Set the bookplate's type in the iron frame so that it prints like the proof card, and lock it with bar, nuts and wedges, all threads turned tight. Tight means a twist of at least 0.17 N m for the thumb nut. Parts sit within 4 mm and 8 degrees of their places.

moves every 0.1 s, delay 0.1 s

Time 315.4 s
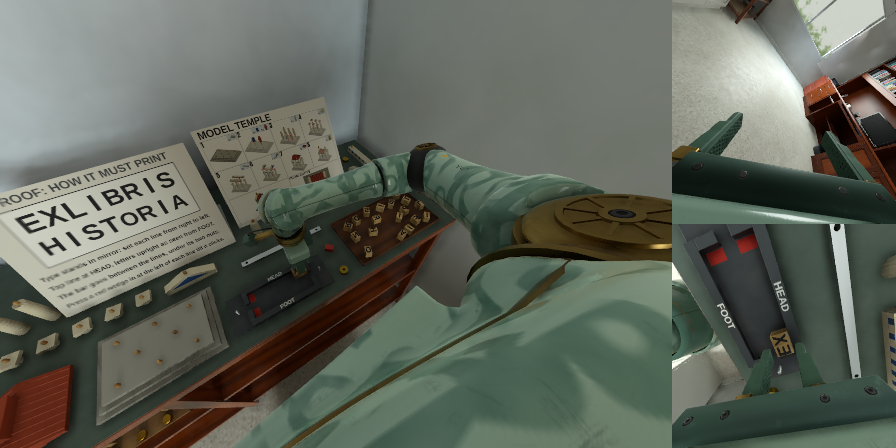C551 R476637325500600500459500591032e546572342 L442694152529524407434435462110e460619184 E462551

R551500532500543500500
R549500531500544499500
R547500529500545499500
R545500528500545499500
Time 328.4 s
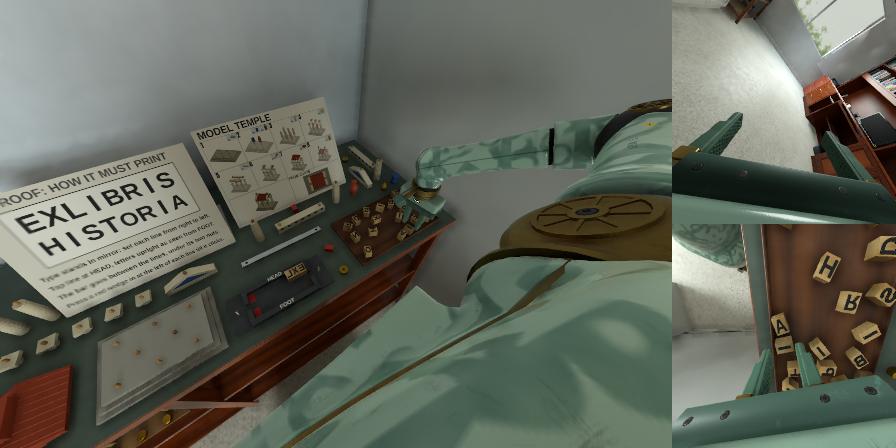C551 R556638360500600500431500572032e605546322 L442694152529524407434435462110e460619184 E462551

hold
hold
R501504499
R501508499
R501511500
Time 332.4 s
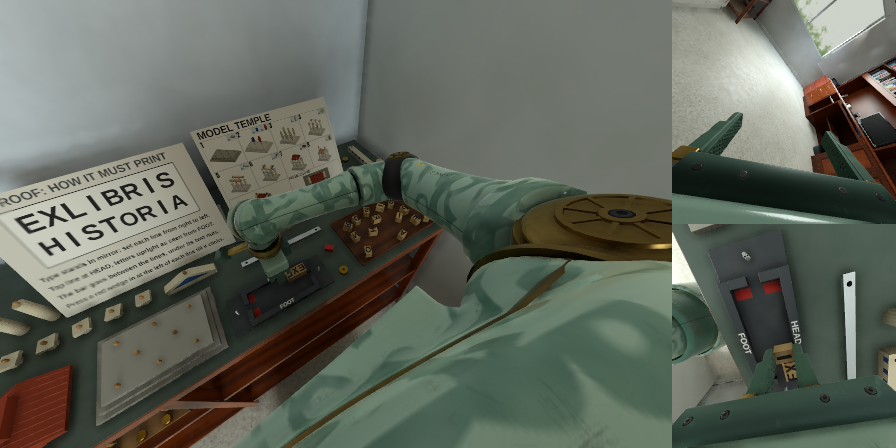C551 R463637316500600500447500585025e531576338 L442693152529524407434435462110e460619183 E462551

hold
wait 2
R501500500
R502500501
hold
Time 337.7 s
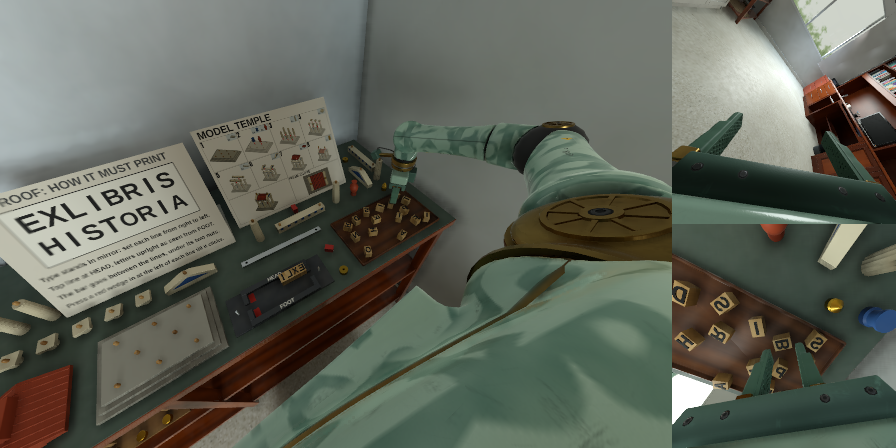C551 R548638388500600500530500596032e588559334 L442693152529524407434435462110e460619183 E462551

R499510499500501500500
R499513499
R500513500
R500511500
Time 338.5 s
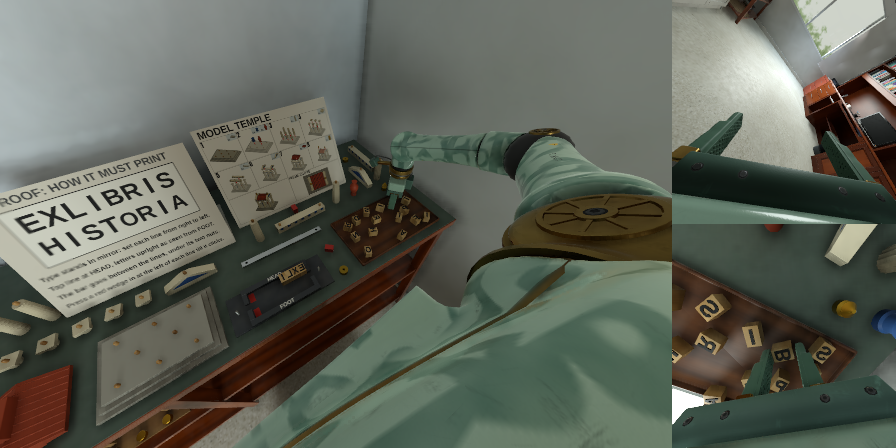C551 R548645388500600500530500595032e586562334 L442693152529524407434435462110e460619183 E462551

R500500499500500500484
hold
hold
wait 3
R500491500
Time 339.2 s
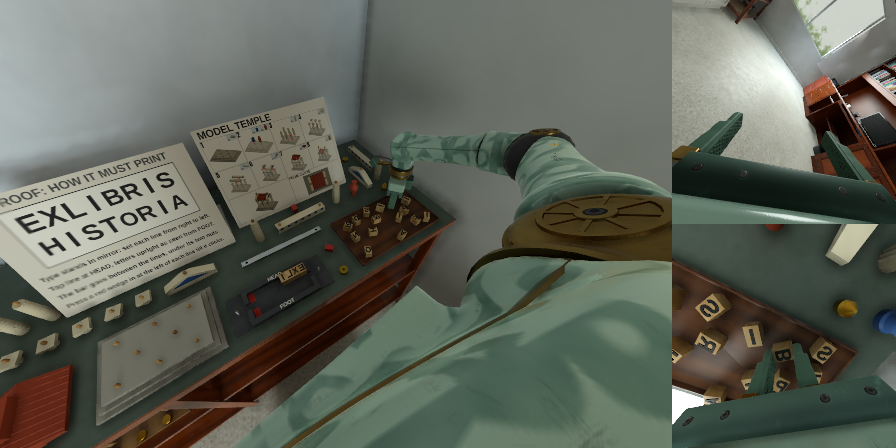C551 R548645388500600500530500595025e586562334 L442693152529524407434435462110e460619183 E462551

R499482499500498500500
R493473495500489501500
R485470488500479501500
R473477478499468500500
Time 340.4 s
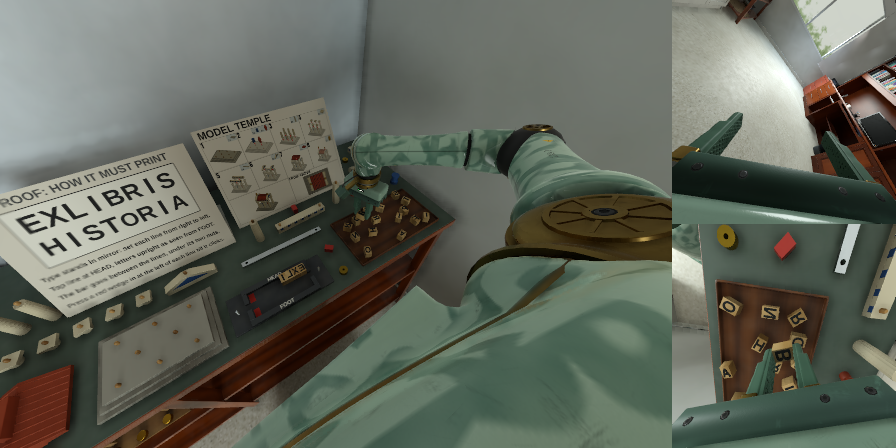C551 R517632363500600500414500552025e583561336 L442694152529524407434435462110e459620184 E462551

R470500474499456501500
R470499474500455501500
R469499475500455501500
R469499475499456501500
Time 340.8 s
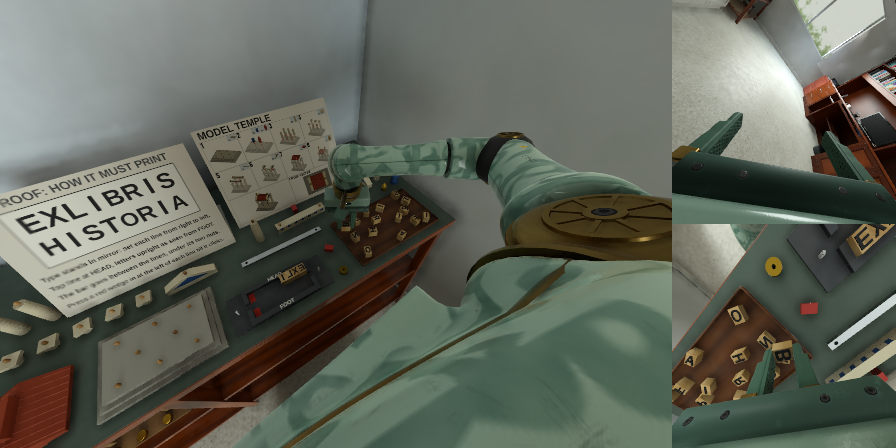C551 R505632352500600500401500489025e576566338 L442694152529524407434435462110e459620184 E462551

R470500475499455500500
R470500474500455500500
R469500473500455501500
R468499473500455501500
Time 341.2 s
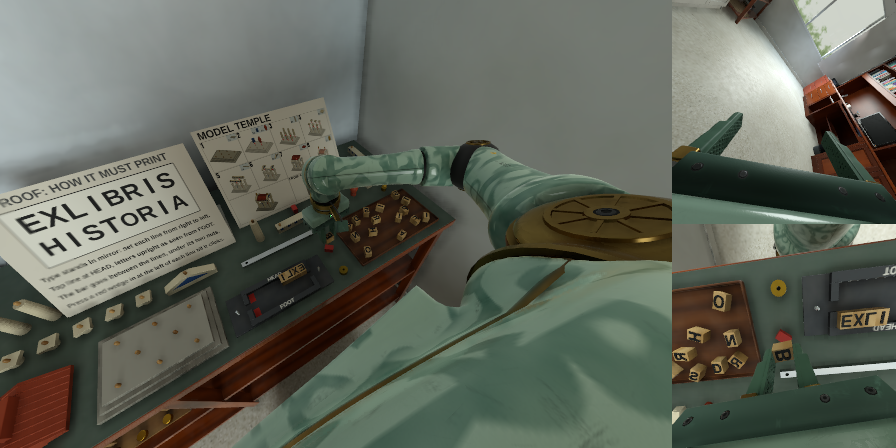C551 R492633342500600500428500431025e565571340 L442694152529524407434435462110e459620184 E462551

R467499473500455501500
R465499471500455500500
R464499470499456500500
R463499469499457501500
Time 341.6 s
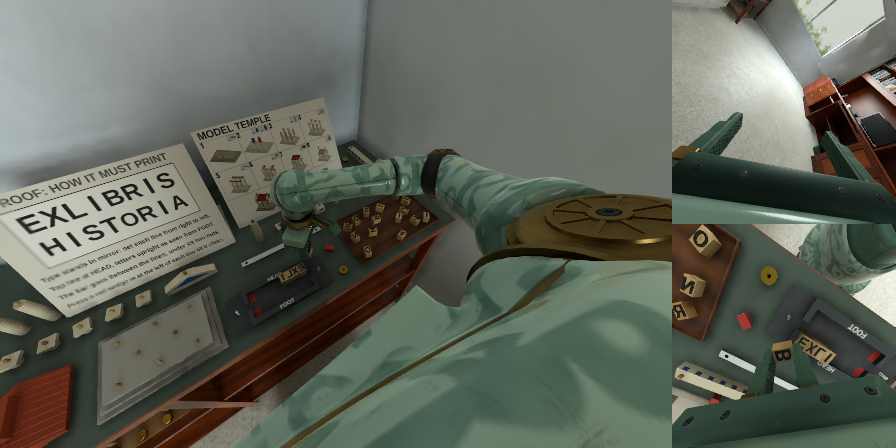C551 R478632330500600500485500401025e551575340 L442694152529524407434435462110e459620184 E462551

R462500468499458501500
R465502470500463501500
R470505474500470501500
R481510484500481501500
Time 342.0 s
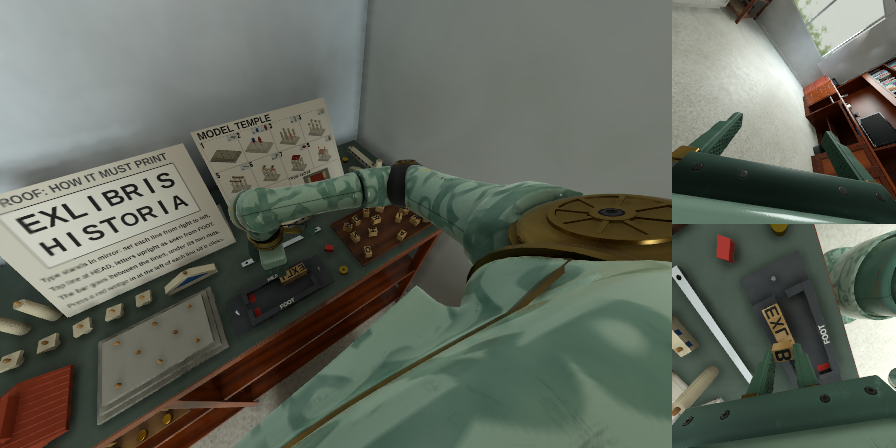C551 R463633317500600500540500408025e534579337 L442694152529524407434435462110e459620184 E462551

R492513493500490500500
R499510498
hold
hold
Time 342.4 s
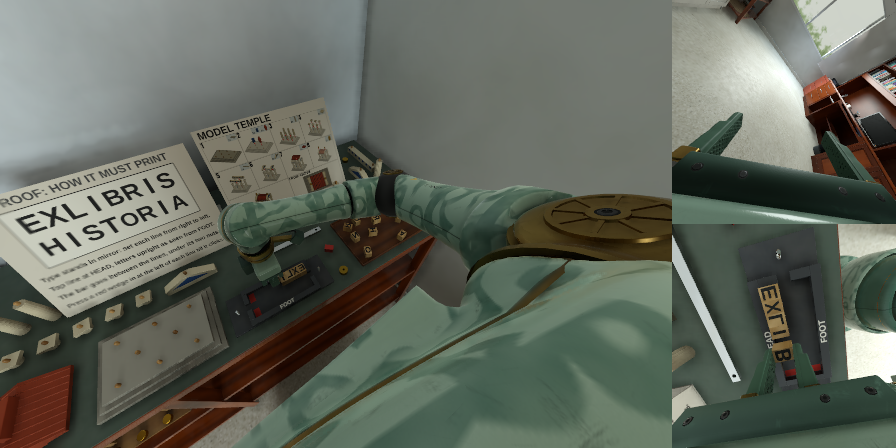C551 R459637314500600500552500415025e529582334 L442694152529524407434435462110e459619184 E462551

hold
R500506499500500500500
R499512498
R500515499
R500513500
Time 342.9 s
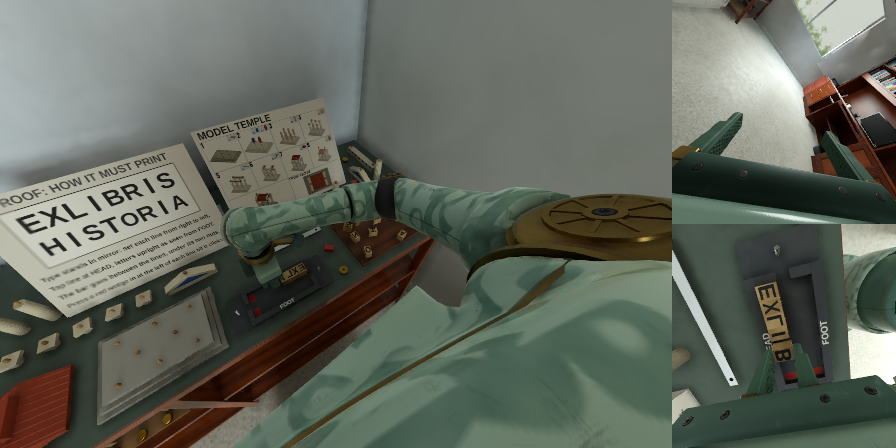C551 R459641314500600500552499415025e529584333 L442694152529524407434435462110e459620184 E462551

R501510501
R501506501
R501503503
hold
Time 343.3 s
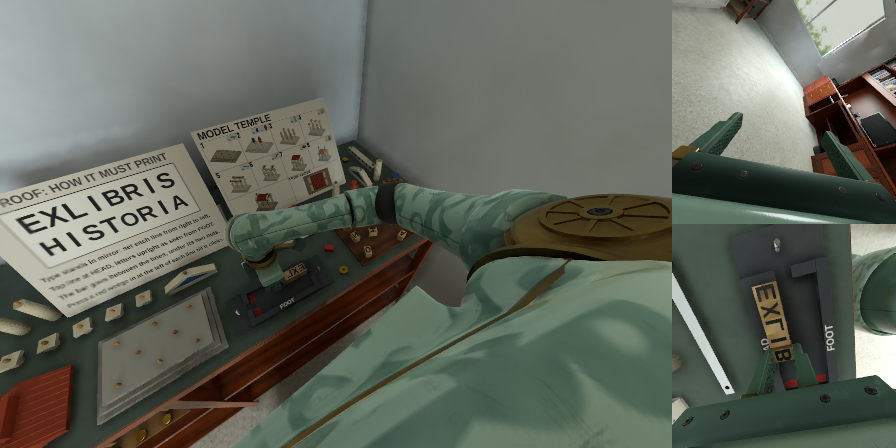C551 R459644315500600500552500415025e529586331 L442694152529524407434435462110e459620184 E462551

R500500501
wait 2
R500500501500500500510
R500500501500500500507
hold
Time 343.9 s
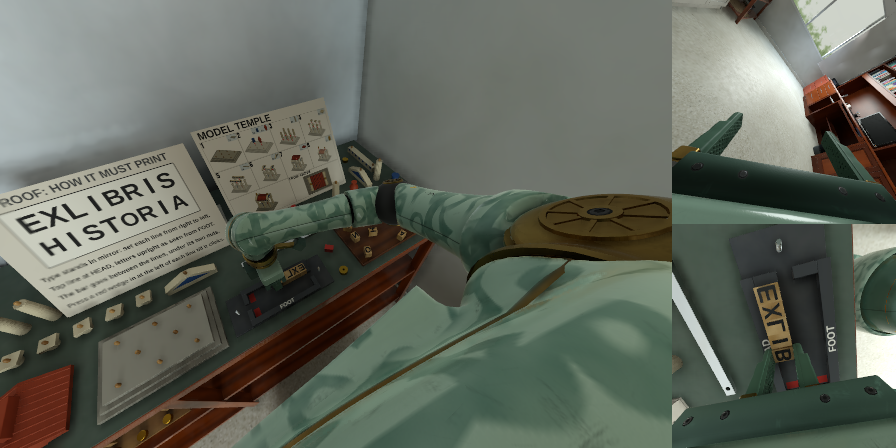C551 R459645315500600499552499415035e529586331 L442694152529524407434435462110e459620184 E462551

hold
hold
hold
hold
R500492500
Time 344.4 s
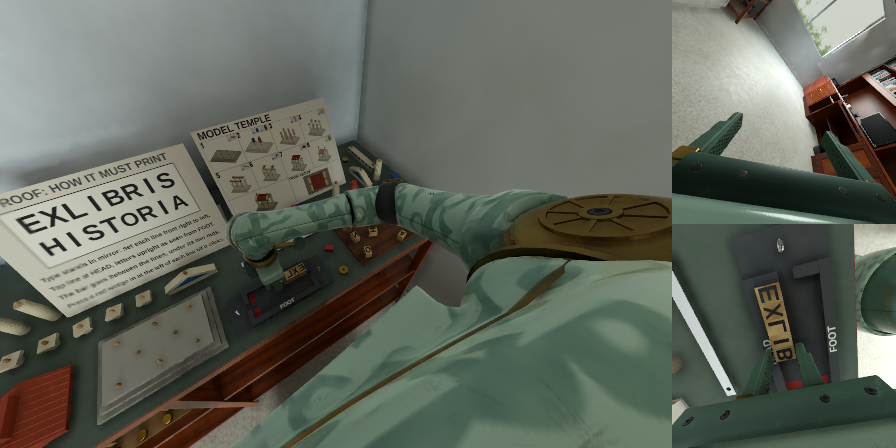C551 R459645315500600499552499415032e529586331 L442694152529524407434435462110e459620184 E462551

R501484500501502500500
R505478504501511500500
R511480508500521500500
R519486515500532500500
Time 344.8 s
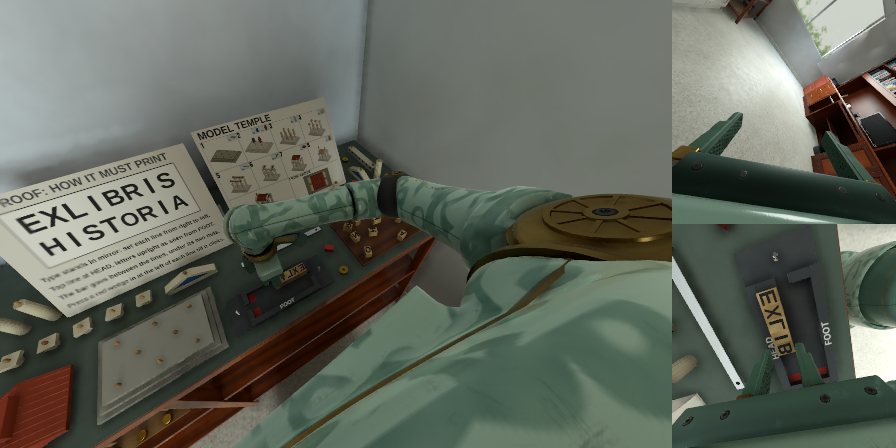C551 R461638316500600500543500410032e530583334 L442694152529524407434435462110e459620184 E462551

R525493519500539500500
R527498520500542500500
R526500519500543499500
R524500518500544499500
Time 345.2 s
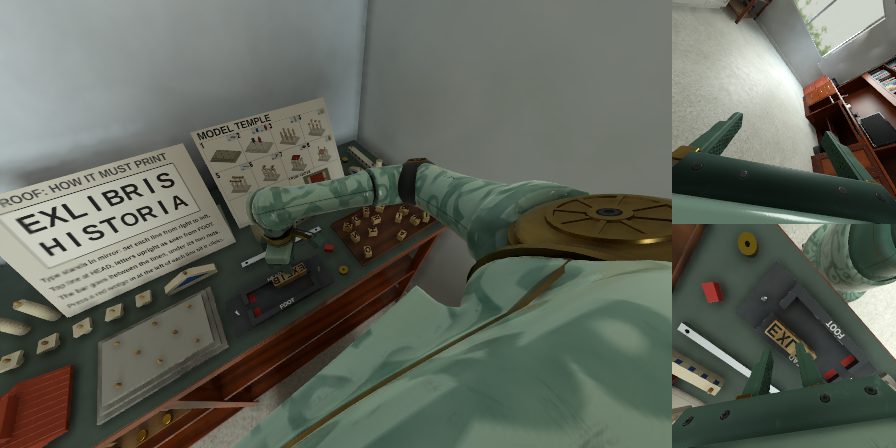C551 R470636324499600500489500401032e540579338 L442694152529524407434435462110e459620184 E462551

R523499518500544499500
R523500518500544500500
R522500517500544500500
R521500516501544499500
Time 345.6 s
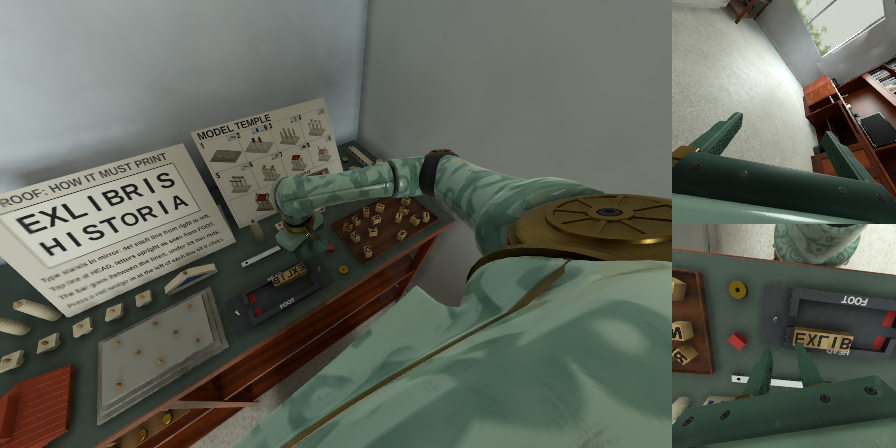C551 R480636331500600500432499427032e550575340 L442694152529524407434435462110e459620184 E462551

R520500515501544499500
R521500515500544499500
R521500515500544500500
R520500516500544500500
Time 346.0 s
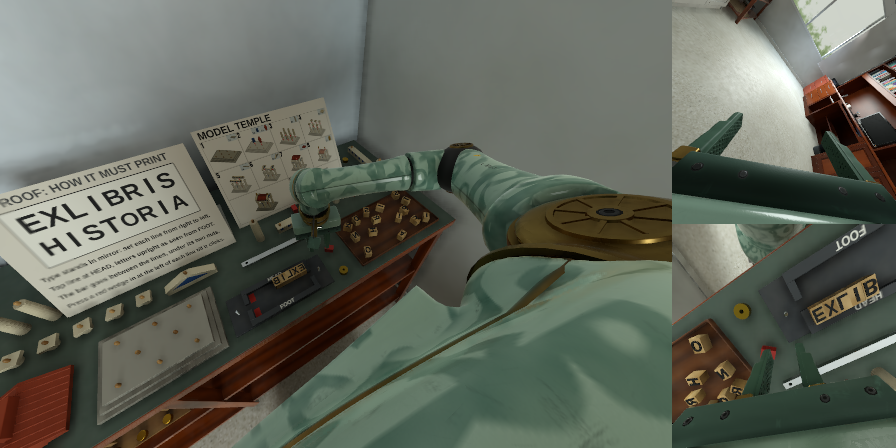C551 R489636338500600500402500481032e559572341 L442694152529524407434435462110e459620184 E462551

R519500515500544499500
R519499515500544499500
R520499515501544499500
R521500515501544499500
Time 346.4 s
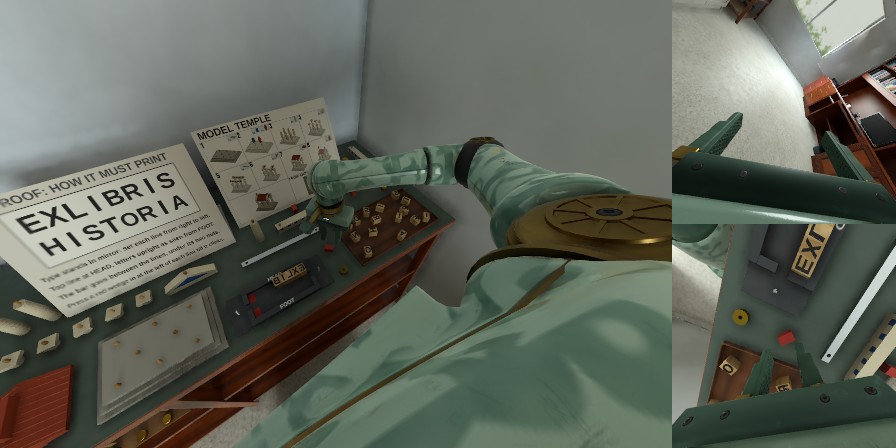C551 R497635344500600500410500544032e567569340 L442694152529524407434435462110e459620184 E462551

R520500515500544500500
R520500515500543500500
R520500515500543499500
R520499516501544499500
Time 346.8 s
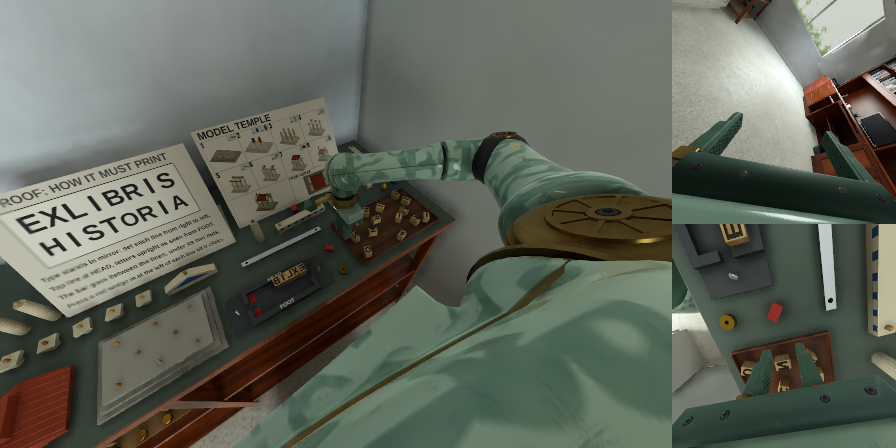C551 R505636351500600500453500588032e574566339 L442694152529524407434435462110e459620184 E462551

R521499516501544500500
R522500517500544500500
R522500517500544500500
R523500517500544499500
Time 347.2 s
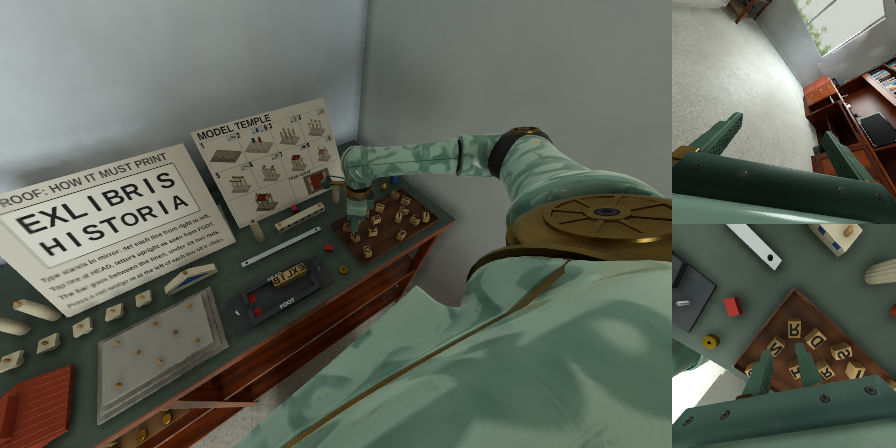C551 R514636358500600500515501599032e580563337 L442694152529524407434435462110e459620184 E462551

R525500518500544499500
R526500519500543499500
R526500519501540500500
R524500518501535499500
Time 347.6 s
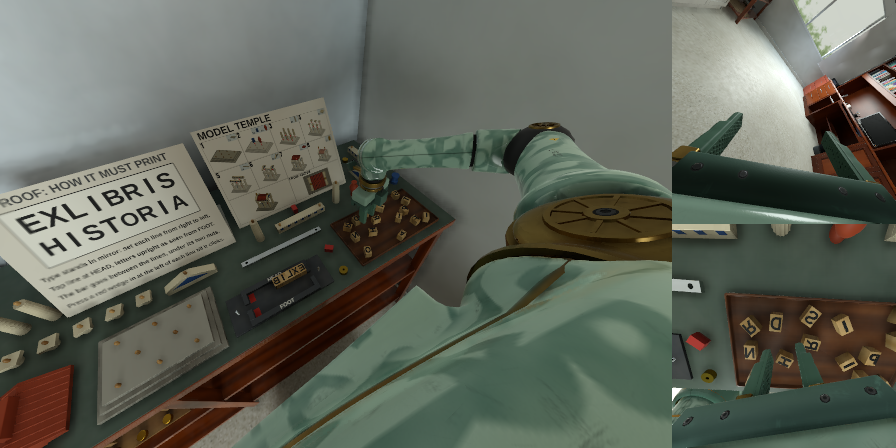C551 R524636366500600499570500571032e585560336 L442694152529524407434435462110e459620184 E462551

R521501516500529500500
R513505510500519500500
R507509505500511500500
hold
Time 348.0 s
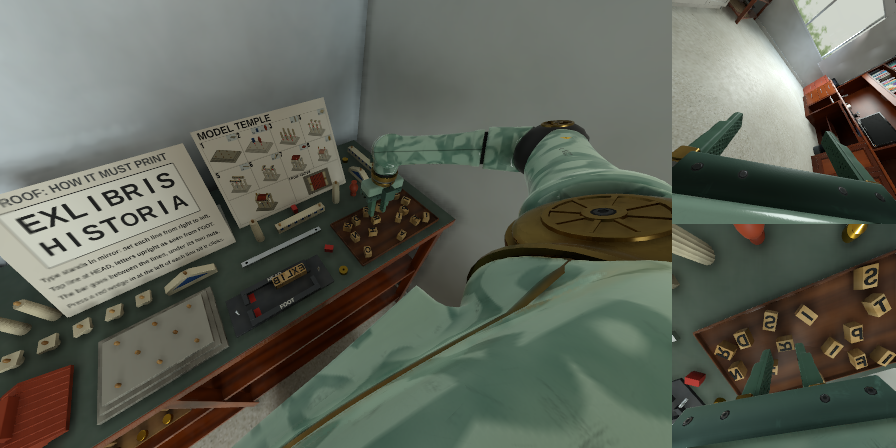C551 R531637371500600499591501541032e588558334 L442694152529524407434435462110e459619184 E462551

R500502500
R499500499501500500500
hold
hold
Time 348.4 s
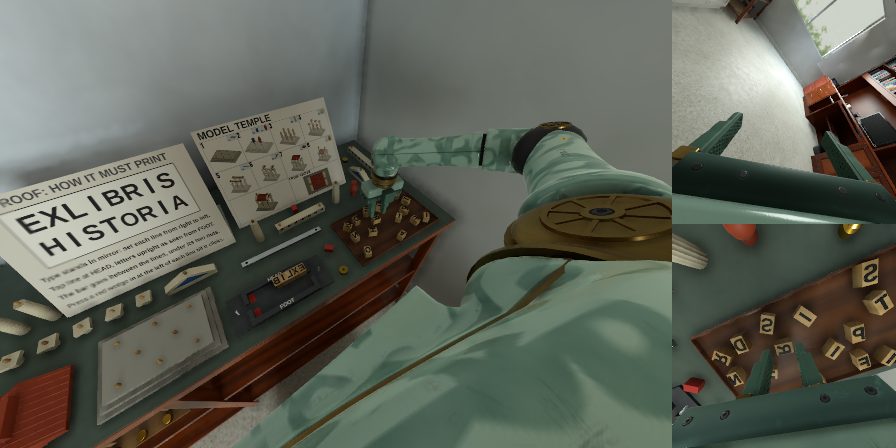C551 R532638372500600500592500539032e588559334 L442694152529524407434435462110e459620184 E462551

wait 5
R500505499
R500510499
R500513499
R500512499
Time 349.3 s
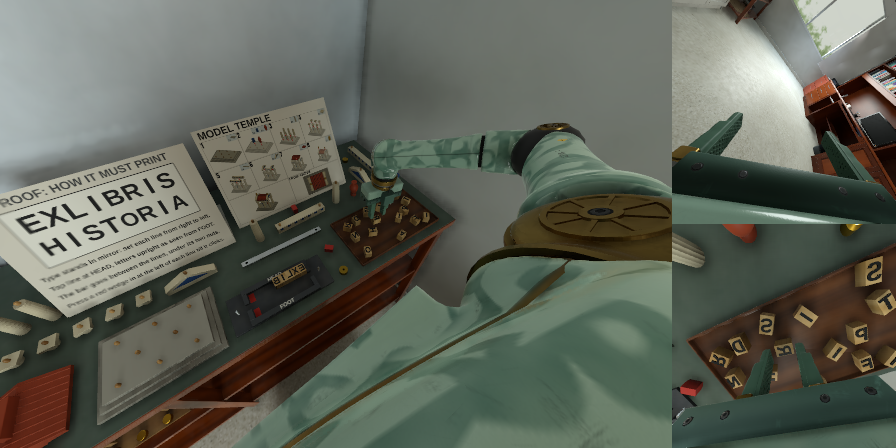C551 R532641371500600500592500539032e588560334 L442694152529524407434435462110e459620184 E462551

R500510499
R500507500
R500504500
hold
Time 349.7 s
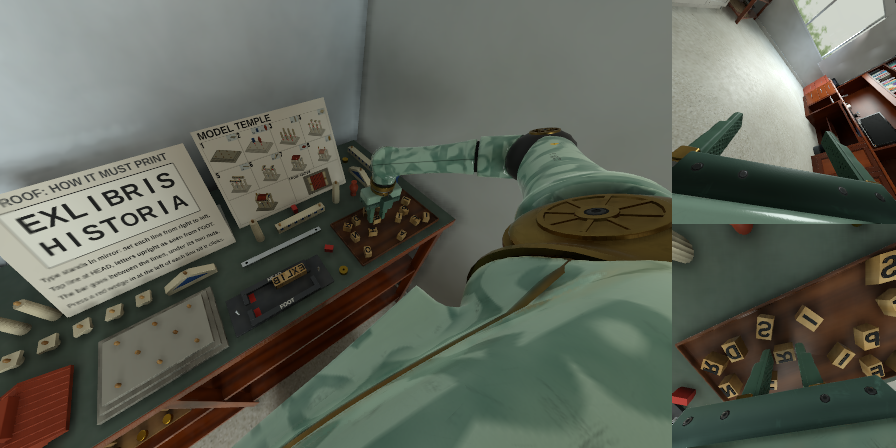C551 R532645371500600500592500539032e587562334 L442694152529524407434435462110e459620184 E462551

hold
R500499500500500500484
hold
hold
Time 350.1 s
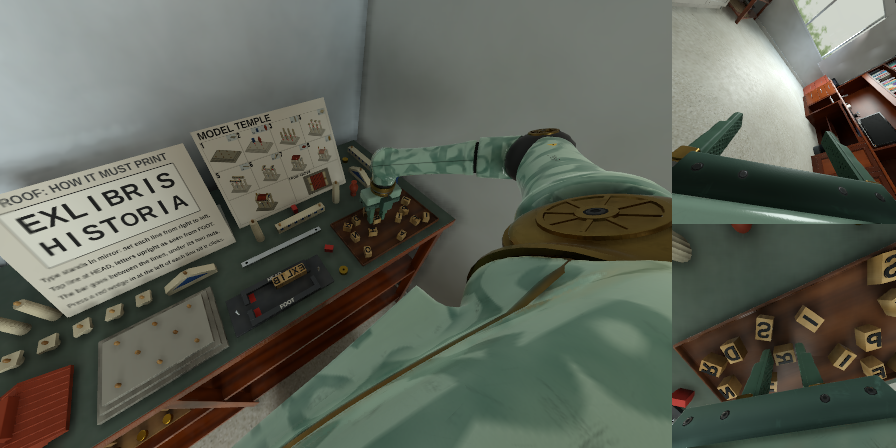C551 R532645371500600500592500539025e587562334 L442694152529524407434435462110e459620184 E462551

hold
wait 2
R500492500
R499483499
R493473495500495500500
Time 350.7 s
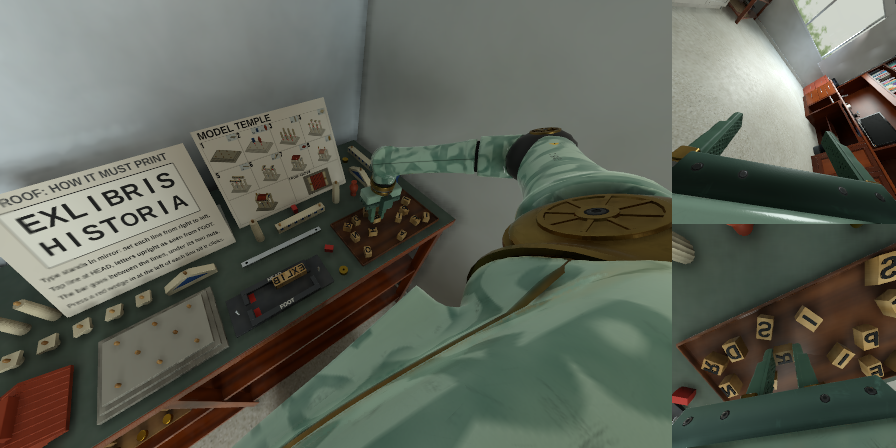C551 R532643371500600500592500539025e587561334 L442694152529524407434435462110e459619184 E462551

R485470488500489500500
R469476476499481500500
R456487466499474500500
R448495460500469500500
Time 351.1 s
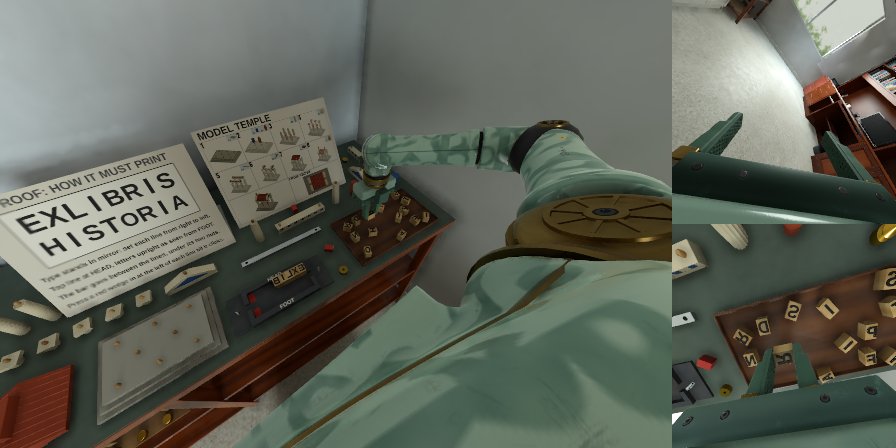C551 R522633364500600500583500556025e587559335 L442694152529524407434435462110e459620184 E462551

R447499459500466500500
R446500458499463500500
R447500459499462500500
R446499458500461501500
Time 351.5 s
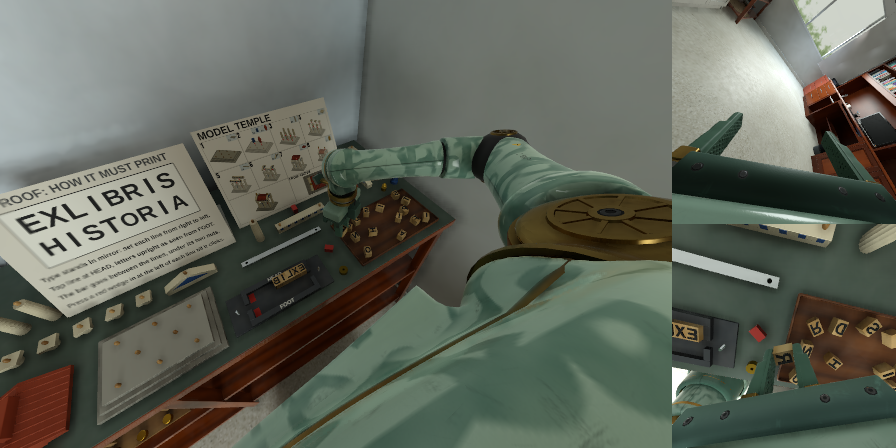C551 R500633347501600500545500589025e573565339 L442694152529524407434435462110e459620184 E462551

R446499459500461501500
R447500458500462501500
R446499458499464501500
R447499459500467501500
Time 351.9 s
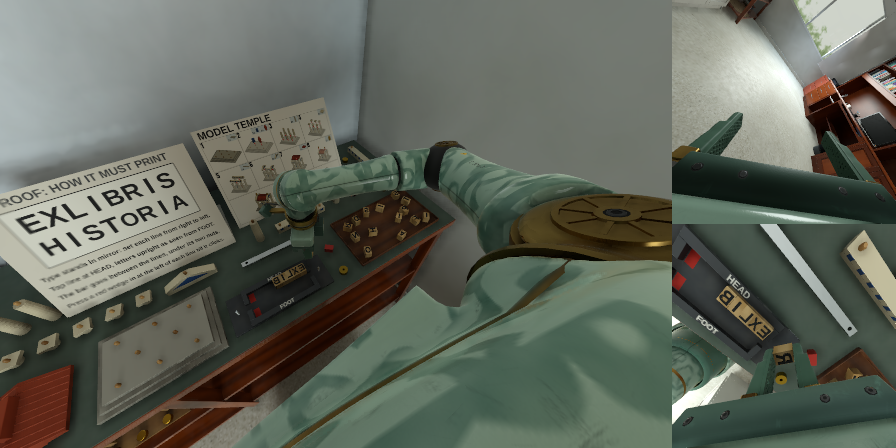C551 R478633330500600500491500600025e552572342 L442694152529524407434435462110e459620184 E462551

R450500461500470500500
R458502466500477500500
R466504474500483501500
R480510484500490501500
